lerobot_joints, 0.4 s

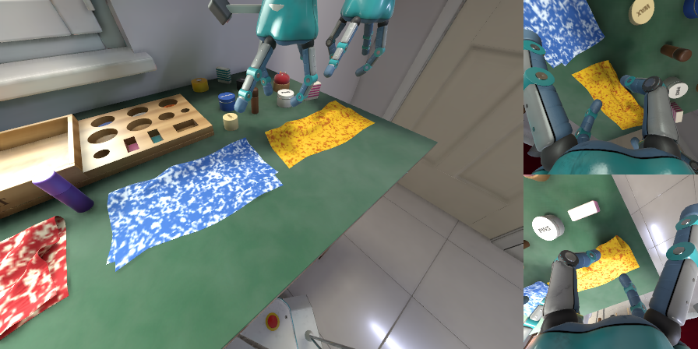R joints 85 51 -88 78 -82 75 2, 550 -253 880, 1 2 -100, -76 -65 -2, 42, tips 0 -28 123, 96 0 109, 0 27 123, -94 0 110. L joints 87 3 -71 61 -101 89 114, 453 -87 873, 1 1 -100, 76 65 1, 42, tips 0 27 123, 96 0 109, 0 -28 123, -95 0 110. Torso joints 413. Base. Head -8 48. Camera 155 -11 1003, 66 -9 -74, -14 -99 0
{"right_j1.pos": 85.3, "right_j2.pos": 51.0, "right_j3.pos": -87.6, "right_j4.pos": 78.0, "right_j5.pos": -82.2, "right_j6.pos": 74.7, "right_j7.pos": 2.2, "right_grip.pos": 33, "right_thumb_x.pos": 0.0, "right_thumb_y.pos": -27.7, "right_thumb_z.pos": 123.2, "right_index_x.pos": 96.0, "right_index_y.pos": 0.0, "right_index_z.pos": 108.5, "right_middle_x.pos": 0.0, "right_middle_y.pos": 27.3, "right_middle_z.pos": 123.4, "right_ring_x.pos": -94.2, "right_ring_y.pos": 0.0, "right_ring_z.pos": 110.4, "left_j1.pos": 86.6, "left_j2.pos": 2.6, "left_j3.pos": -70.7, "left_j4.pos": 60.6, "left_j5.pos": -100.6, "left_j6.pos": 89.1, "left_j7.pos": 113.7, "left_grip.pos": 33, "left_thumb_x.pos": 0.0, "left_thumb_y.pos": 27.1, "left_thumb_z.pos": 123.4, "left_index_x.pos": 95.8, "left_index_y.pos": 0.0, "left_index_z.pos": 108.6, "left_middle_x.pos": 0.0, "left_middle_y.pos": -27.9, "left_middle_z.pos": 123.4, "left_ring_x.pos": -95.1, "left_ring_y.pos": 0.0, "left_ring_z.pos": 109.6, "t1.pos": 413.3, "forward.pos": 0.0, "left.pos": 0.0, "turn_left.pos": 0.0, "pan.pos": -8.1, "tilt.pos": 47.9}

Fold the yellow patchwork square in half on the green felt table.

{"right_j1.pos": 83.0, "right_j2.pos": 49.5, "right_j3.pos": -87.9, "right_j4.pos": 78.6, "right_j5.pos": -85.4, "right_j6.pos": 69.7, "right_j7.pos": 2.4, "right_grip.pos": 29, "right_thumb_x.pos": 0.0, "right_thumb_y.pos": -25.6, "right_thumb_z.pos": 123.0, "right_index_x.pos": 97.0, "right_index_y.pos": 0.0, "right_index_z.pos": 108.5, "right_middle_x.pos": 0.0, "right_middle_y.pos": 26.1, "right_middle_z.pos": 123.3, "right_ring_x.pos": -96.1, "right_ring_y.pos": 0.0, "right_ring_z.pos": 108.6, "left_j1.pos": 85.3, "left_j2.pos": 0.1, "left_j3.pos": -73.0, "left_j4.pos": 56.0, "left_j5.pos": -102.9, "left_j6.pos": 86.1, "left_j7.pos": 113.1, "left_grip.pos": 23, "left_thumb_x.pos": 0.0, "left_thumb_y.pos": 25.4, "left_thumb_z.pos": 123.3, "left_index_x.pos": 97.0, "left_index_y.pos": 0.0, "left_index_z.pos": 108.6, "left_middle_x.pos": 0.0, "left_middle_y.pos": -26.0, "left_middle_z.pos": 123.1, "left_ring_x.pos": -96.1, "left_ring_y.pos": 0.0, "left_ring_z.pos": 108.5, "t1.pos": 413.3, "forward.pos": 0.0, "left.pos": 0.0, "turn_left.pos": 0.0, "pan.pos": -8.1, "tilt.pos": 47.9}
